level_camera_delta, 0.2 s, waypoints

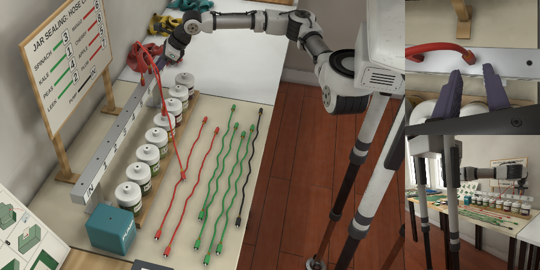R -163 895 1306, -58 81 0, 0 0 100, 26. Base. Camera 1896, 0 69 73, 100 0 0

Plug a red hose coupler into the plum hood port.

R546495500
